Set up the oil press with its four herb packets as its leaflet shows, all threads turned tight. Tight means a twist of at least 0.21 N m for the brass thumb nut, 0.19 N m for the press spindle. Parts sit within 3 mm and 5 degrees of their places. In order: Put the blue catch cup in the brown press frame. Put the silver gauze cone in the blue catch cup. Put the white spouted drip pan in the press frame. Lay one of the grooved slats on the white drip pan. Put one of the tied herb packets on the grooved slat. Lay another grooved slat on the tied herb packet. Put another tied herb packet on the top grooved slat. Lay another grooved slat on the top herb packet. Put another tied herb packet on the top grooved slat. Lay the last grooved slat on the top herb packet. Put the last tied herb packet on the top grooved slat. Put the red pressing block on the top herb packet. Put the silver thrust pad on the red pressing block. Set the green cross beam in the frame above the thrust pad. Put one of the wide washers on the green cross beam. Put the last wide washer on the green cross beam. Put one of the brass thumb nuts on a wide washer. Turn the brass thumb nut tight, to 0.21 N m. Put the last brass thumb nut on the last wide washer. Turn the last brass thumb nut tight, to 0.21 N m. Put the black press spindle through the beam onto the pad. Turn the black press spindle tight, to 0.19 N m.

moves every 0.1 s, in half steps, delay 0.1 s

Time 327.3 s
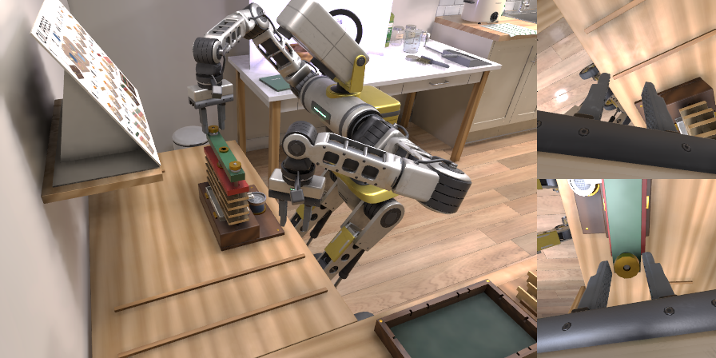C533 R465620496501600500427501432039e488563564 L518641419500600500405500531041e587603405

R500500500500394500500
R500500500500394500500
R500500500498394500500
R500500500498394500500e482518504
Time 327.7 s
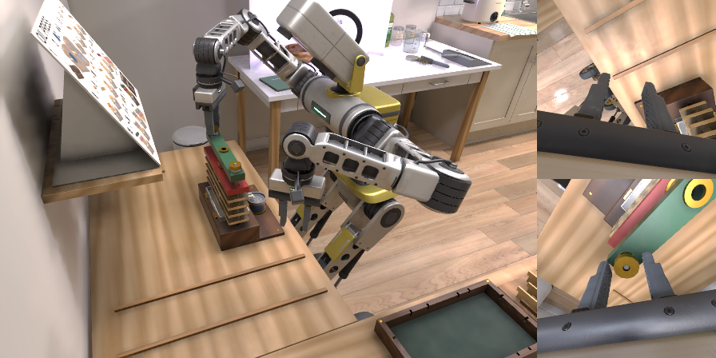C533 R465620496500600500498500400039e483568566 L518641418500600500405500531041e587603405

R500500500500394500500
R500500500500396500500
R500500500500396500500
R498500500500394500500
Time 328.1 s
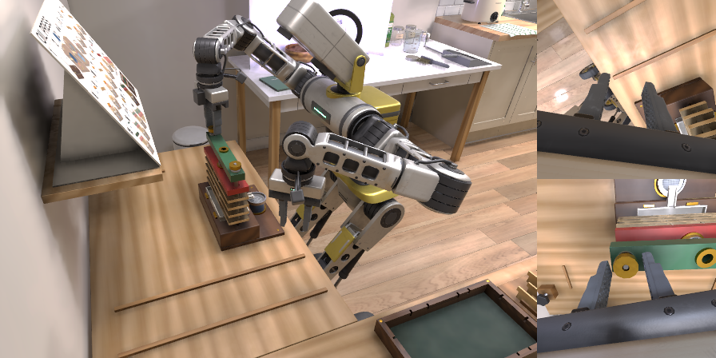C533 R465620496500600500569500427039e479572566 L518641418500600500405500531041e587603405

R500500500500394500500e486518500
R500502500500394500500
R500502500500394500500
R500500500500394498500
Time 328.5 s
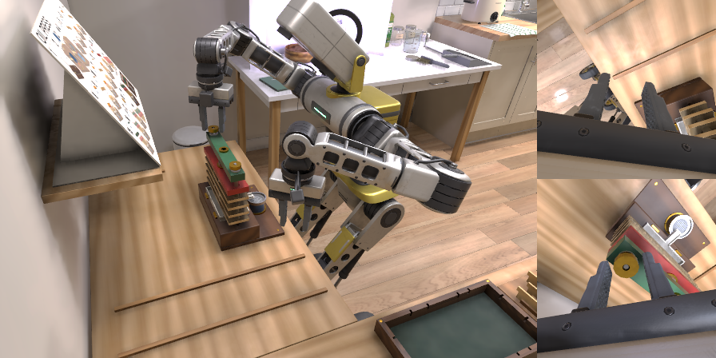C533 R465620496500600500599500488039e476575566 L518640419500600500405500531041e587603405

R500500500500394498500e490516498
R500500500500394500500
R500500500500396500500
R500500500500396500500
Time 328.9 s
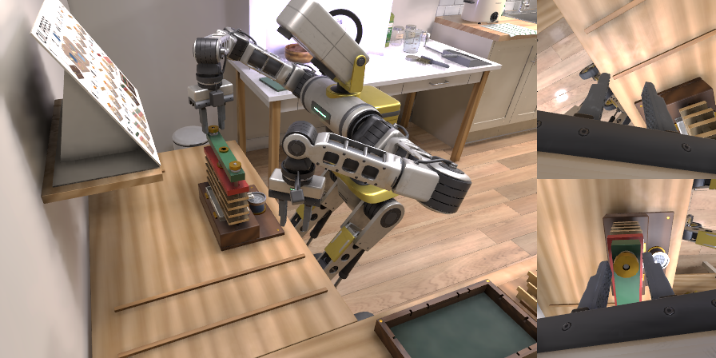C533 R465620496500600501572499569039e473581565 L518641419500600500405500531041e587603405

R500500500500394500500
R500500500500394498500
R500500500500394498500e494512498
R500502500500394500500e502496502
